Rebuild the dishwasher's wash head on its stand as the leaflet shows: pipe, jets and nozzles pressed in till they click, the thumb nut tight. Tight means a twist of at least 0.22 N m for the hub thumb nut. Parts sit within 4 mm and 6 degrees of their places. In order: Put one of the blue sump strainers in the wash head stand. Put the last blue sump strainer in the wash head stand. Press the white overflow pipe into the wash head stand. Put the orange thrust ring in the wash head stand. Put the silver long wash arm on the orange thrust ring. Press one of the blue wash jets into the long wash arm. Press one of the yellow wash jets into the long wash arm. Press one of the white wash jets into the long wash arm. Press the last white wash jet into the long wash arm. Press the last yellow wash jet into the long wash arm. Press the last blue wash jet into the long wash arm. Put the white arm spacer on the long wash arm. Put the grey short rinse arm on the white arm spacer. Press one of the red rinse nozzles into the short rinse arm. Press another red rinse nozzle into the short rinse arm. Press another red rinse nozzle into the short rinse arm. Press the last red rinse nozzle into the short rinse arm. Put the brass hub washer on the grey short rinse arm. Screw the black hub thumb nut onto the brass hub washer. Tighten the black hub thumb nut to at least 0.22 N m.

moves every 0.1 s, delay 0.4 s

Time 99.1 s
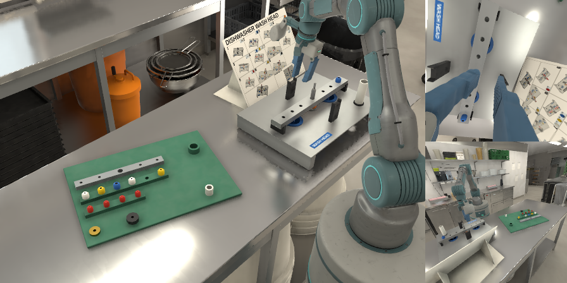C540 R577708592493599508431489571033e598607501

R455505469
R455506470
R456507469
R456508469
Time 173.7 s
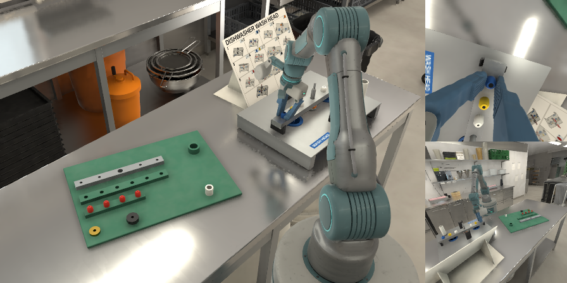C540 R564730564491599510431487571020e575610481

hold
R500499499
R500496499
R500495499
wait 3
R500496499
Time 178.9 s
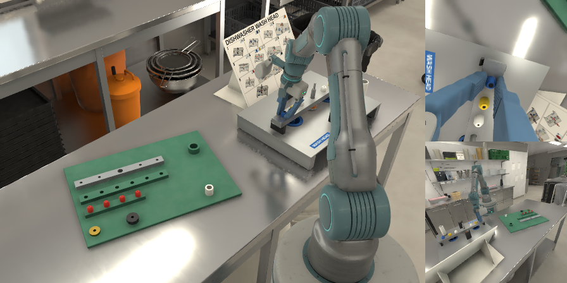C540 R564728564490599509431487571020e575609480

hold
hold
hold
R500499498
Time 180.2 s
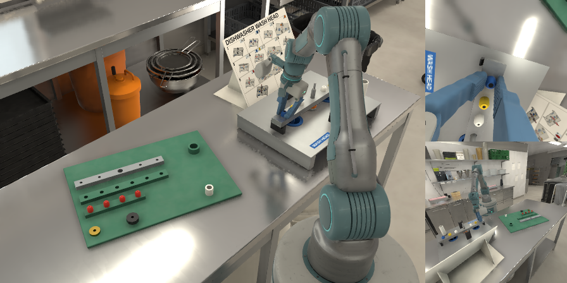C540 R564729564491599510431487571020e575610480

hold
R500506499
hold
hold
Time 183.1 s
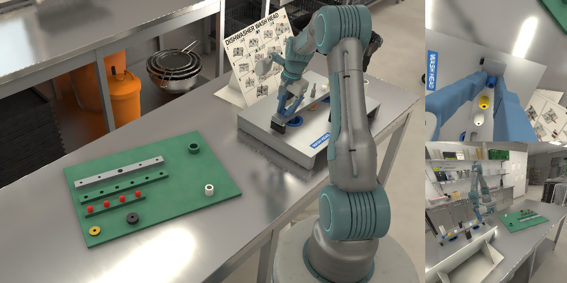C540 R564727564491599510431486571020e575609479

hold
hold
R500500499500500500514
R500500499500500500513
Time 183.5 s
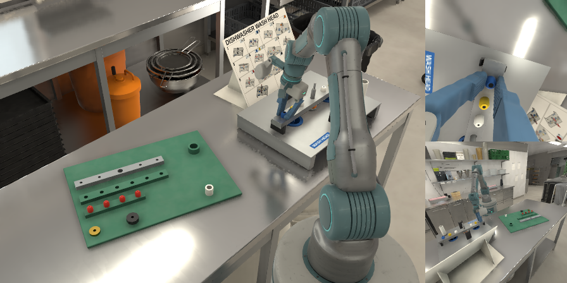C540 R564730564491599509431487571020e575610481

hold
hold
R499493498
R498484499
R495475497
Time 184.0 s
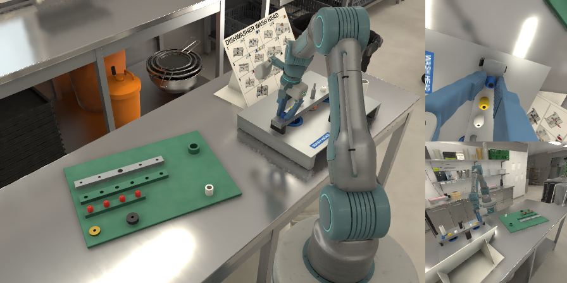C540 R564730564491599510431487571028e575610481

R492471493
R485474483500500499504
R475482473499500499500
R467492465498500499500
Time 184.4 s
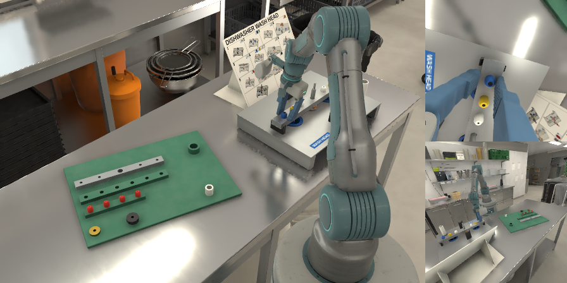C540 R564729564491599509431487571033e575609480

R463501461498500499500
R462507459498500498500
R462511459
R462513460499500499500
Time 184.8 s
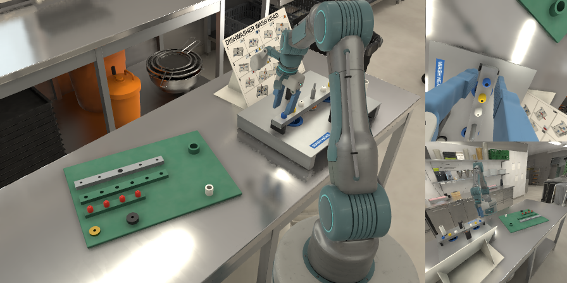C540 R557718558491599509431487572037e572603472

R463515460498500499500
R464516461
R464517461498499499500
R464517461
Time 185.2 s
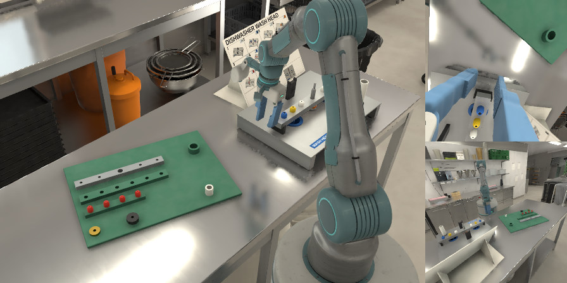C540 R541721542494600507431491572037e565598464

R464518461498500499500
R465519461
R465520462498500499500
R467519464
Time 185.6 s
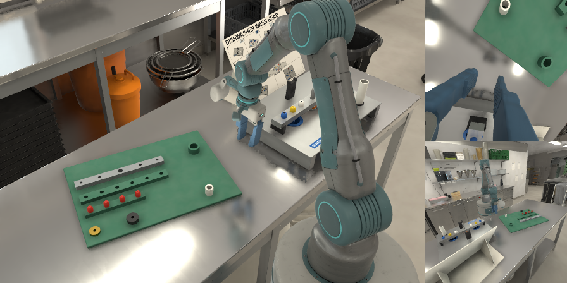C540 R525728526496600505431494572037e556597460

R471517468499500500500
R478513474499500500500
R486508483
R492503491
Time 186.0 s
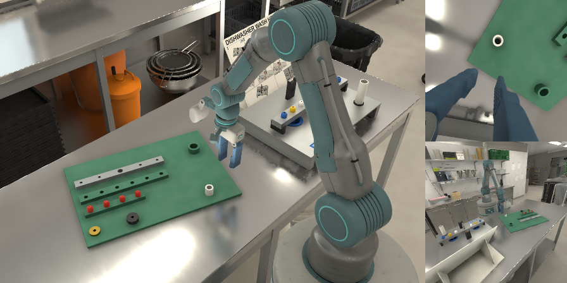C540 R512735512498600503431496572037e546599457

R498501496
hold
hold
R501498500
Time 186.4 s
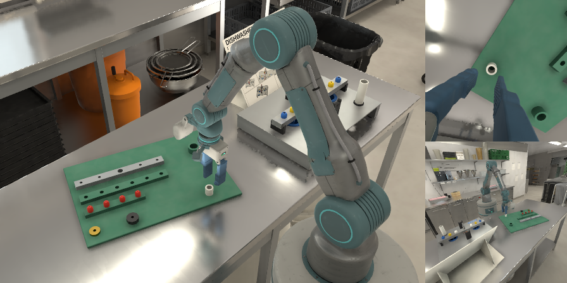C540 R499743499499600502431498572037e538602455

hold
hold
R502498500
hold
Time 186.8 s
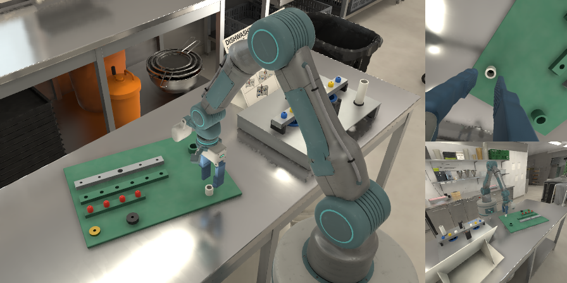C540 R498743498499600502431498572037e537602455

R502499500
hold
hold
R499508498
R496518496
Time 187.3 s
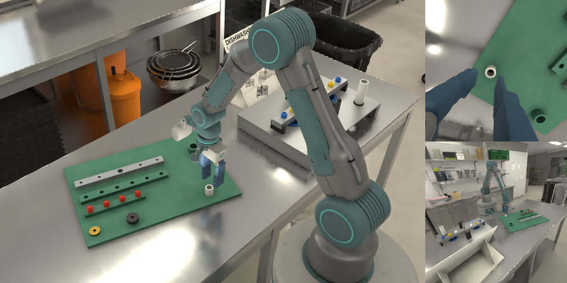C540 R499743498499600502431498572037e538602455

R497522496
R499519498500500500500
R502515497
R503511497
R503506498
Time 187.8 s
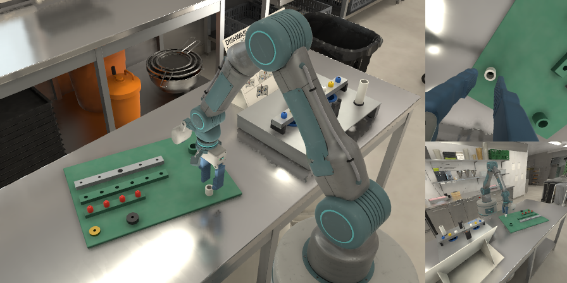C540 R498747498499600502431498572037e535604457

hold
R501499499
R501498499500500500463
hold
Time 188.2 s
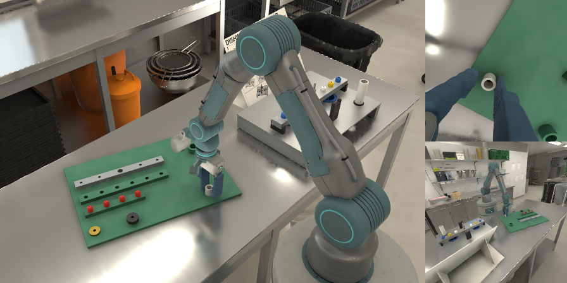C540 R497754497499600501431498572037e532608460

hold
hold
hold
hold
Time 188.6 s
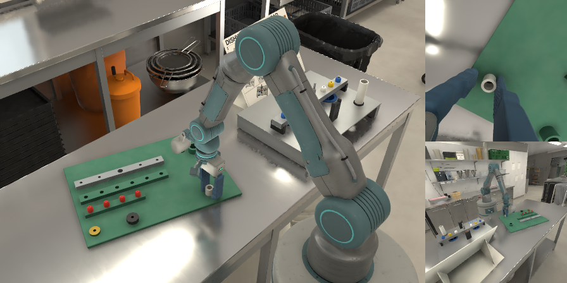C540 R498755496499600502431498572036e531609460

hold
R501494500
R501489500
R501487499
R501488499
R501492499
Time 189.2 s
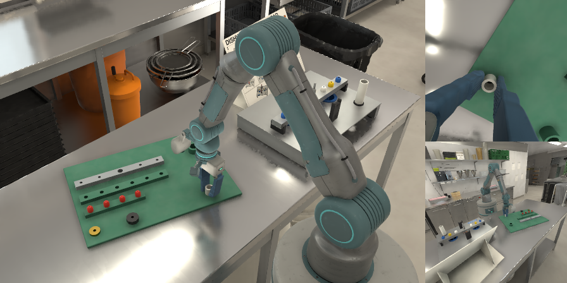C540 R498755497499600501431498572025e531609460

hold
hold
R501499500
hold
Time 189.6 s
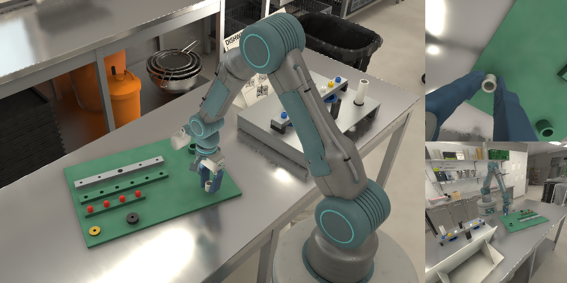C540 R498750497499600502431498572025e533606458

R505496503
R512492510
R521487520
R529482528
R534478533
R536477536
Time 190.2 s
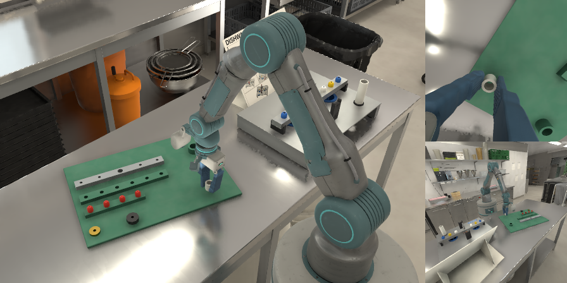C540 R498750497499600502431498572025e534606458

R538477537
R538478537
R538478537
R538477537
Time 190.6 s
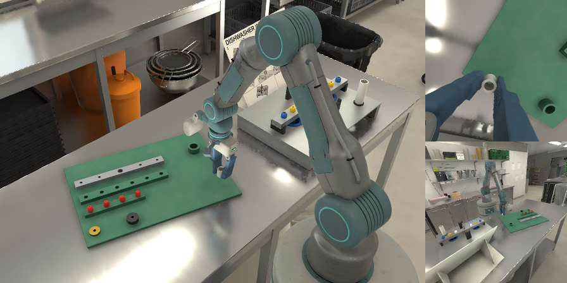C540 R509743508498600501431498572025e543603461

R538478537
R537479537
R537480538
R538479538
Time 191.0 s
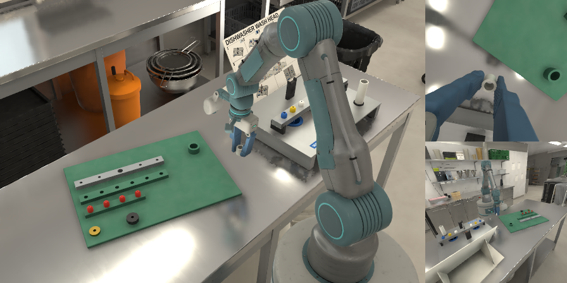C540 R523735522498600501431498572025e554601464

R538480537
R538481537500500500500
R538482538
R538482538
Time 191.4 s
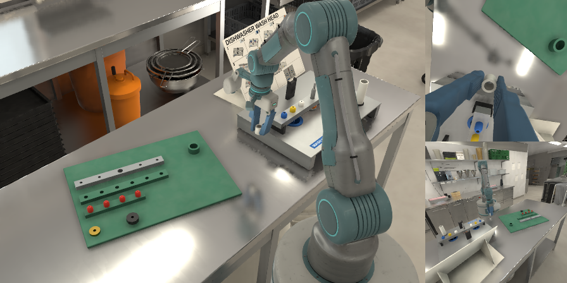C540 R541725540499600501431498572025e563601468

R538483538
R538483538
R538485538
R538487538
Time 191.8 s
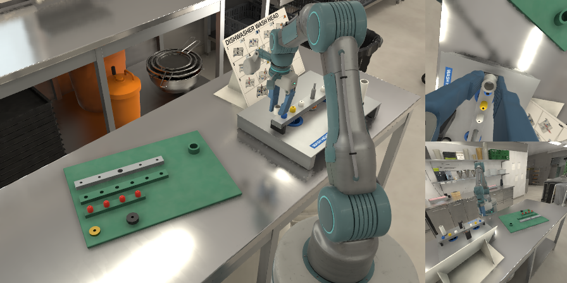C540 R558717557498600500431498572025e570605475

R538490538
R539492539
R536497536
R531502531
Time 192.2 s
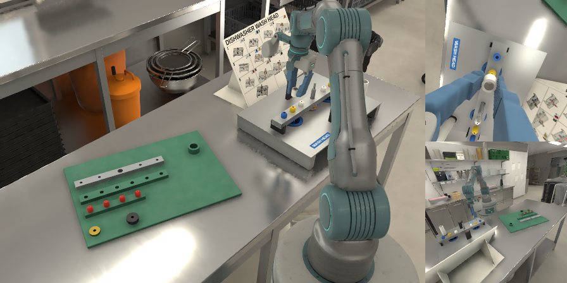C540 R574711573498600500431498572025e577613484

R523505523
R514505513
R506503505
R501501500
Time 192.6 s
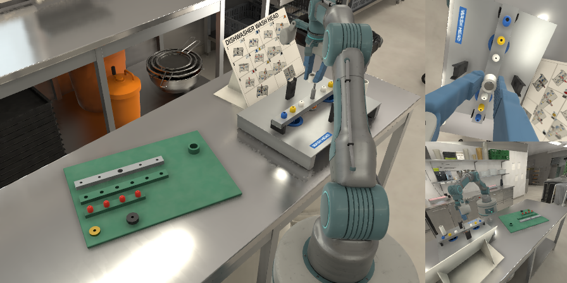C540 R591708590498600500431499572025e585628496

hold
hold
hold
hold
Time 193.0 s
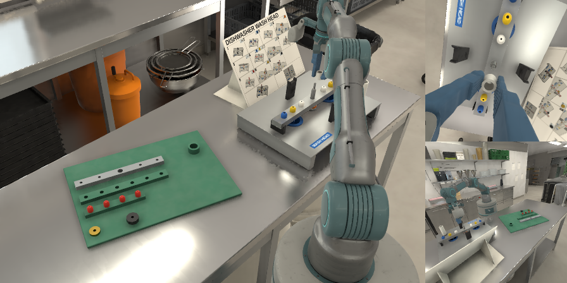C540 R598710597498600501431498572025e589640502

R498498497
hold
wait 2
R495500492
R490501487
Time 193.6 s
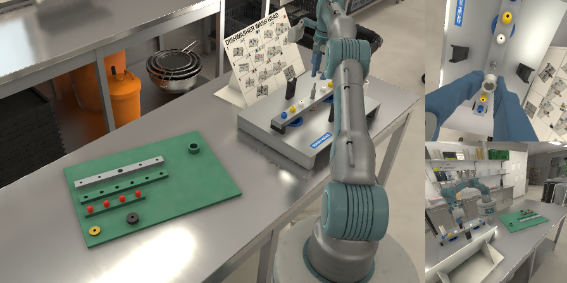C540 R598710597499600501431498572025e589640502

R490501488
R493502492
R497506495
R499509497
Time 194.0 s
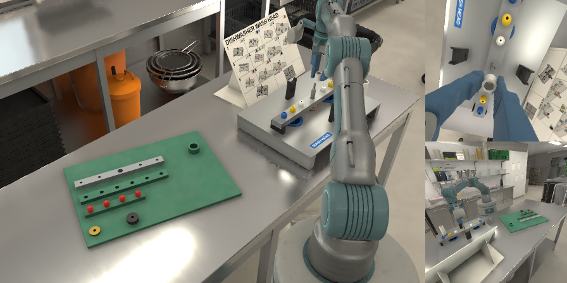C540 R597711596499600501431498572025e588639501

R499511498
R499511498
R499508498
R499506498
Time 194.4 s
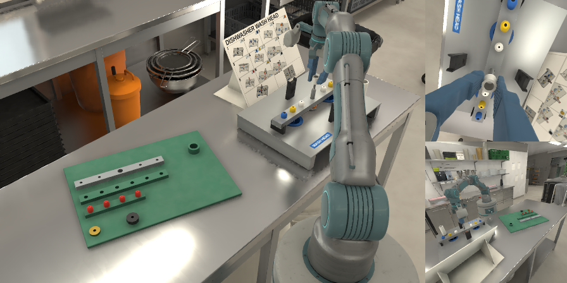C540 R595713594499600501431498572025e587634499

R500506498
R500506498
R500509498
R499512498
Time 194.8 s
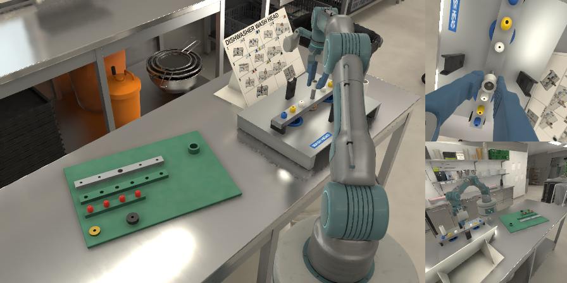C540 R594718594499600501431498572025e587635499

R499515498
R499515498
R499512498
R500508498
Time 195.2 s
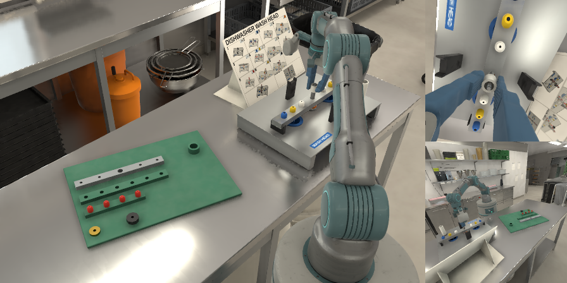C540 R595721594499600501431498572025e587636500

R500505498
R500504498
hold
hold
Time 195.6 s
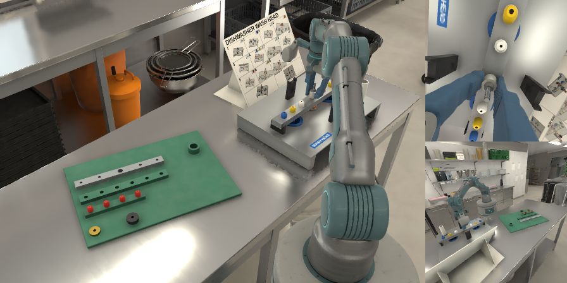C540 R594728594499600501431498572025e587638501

R499500498
R499500498500500500514
R499500498500500500512
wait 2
R500498498
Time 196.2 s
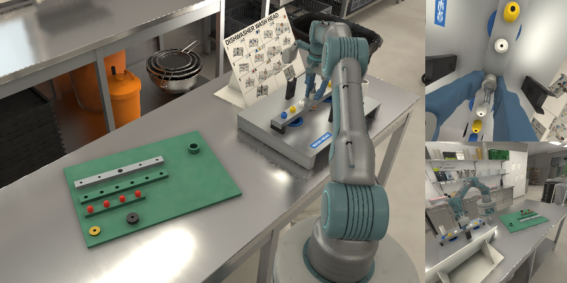C540 R594730594499600501431498572025e587639501

hold
R500496499
R499489499
R497479499
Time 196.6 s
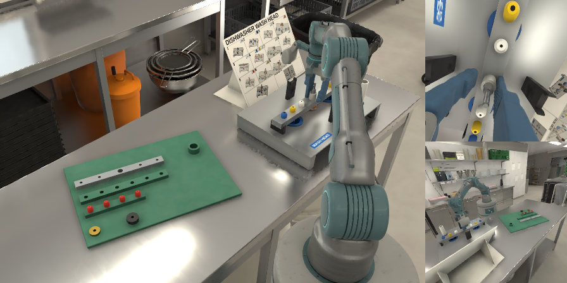C540 R594730594499600501431498572037e587639501

R495465498
R493456496
R484453492500501500500
R474456487500502500503
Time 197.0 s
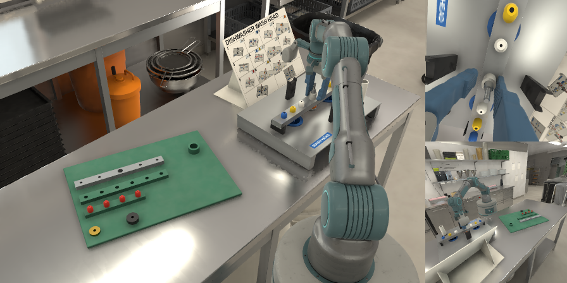C540 R594727594499600501431498572037e587638501

R463465482500502500500
R456474479500502500500
R452484477500503500500
R451491476500503500500
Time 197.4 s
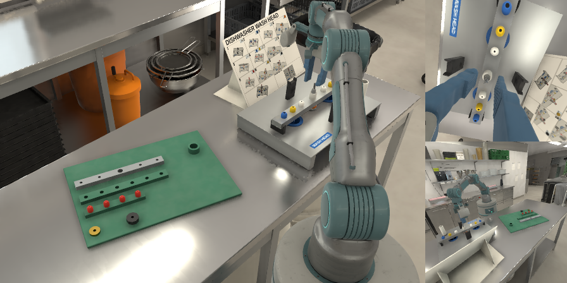C540 R591712593499600501431498572037e585632498

R450497476500503501500
R450500476500503501500
R450503476500503501500
R450506476500502500500
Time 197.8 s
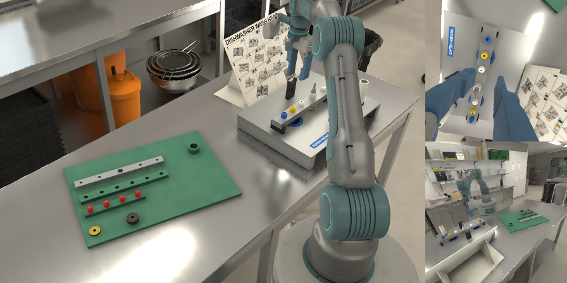C540 R571701584499600502434498575040e577620490

R451508476500502500500
R451509476500503501500
R451510476500503501500
R451511477500503501500
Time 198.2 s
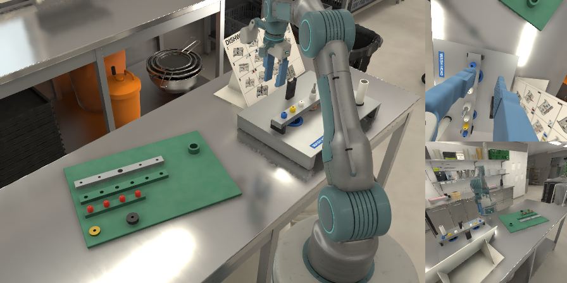C540 R549702574498600502438497578040e567613483

R452513477
R452514477500502500500
R452514477501503500500
R452515477501503501500
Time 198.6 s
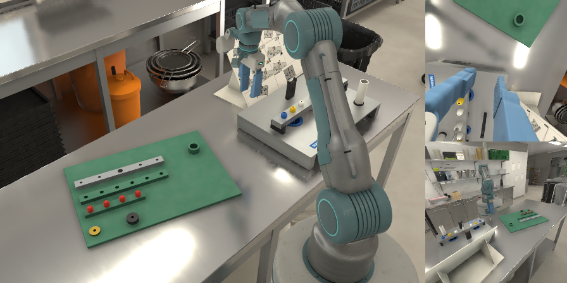C540 R528706565499600502441497581040e558610478

R453515478500503501500
R454516478500503501500
R454517478500502501500
R454516478500502501500
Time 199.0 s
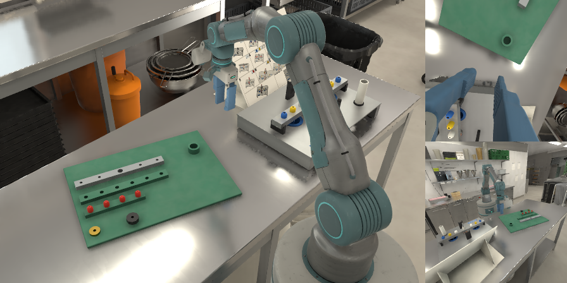C540 R507713556499600503444497583040e548611475

R454517478500503501500
R454518478501503501500
R454518478501502501500
R455518478500502501500
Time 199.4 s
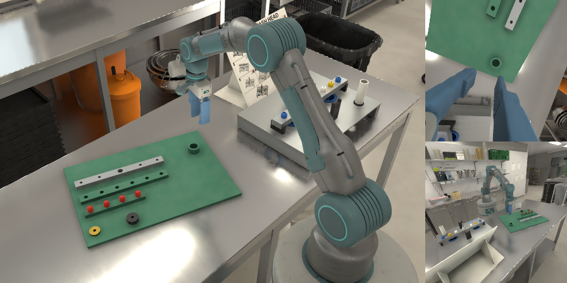C540 R487720547498600503447496585040e538615473

R455518479500503501500
R455518479
R455518479501502501500
R455518478501503501500
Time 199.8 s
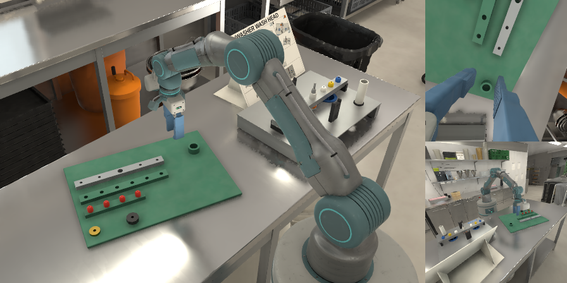C540 R466729538498600504451496587040e526622471

R455518478500503501500
R456517479500502501500
R461514482500502501500
R468510485501502501500
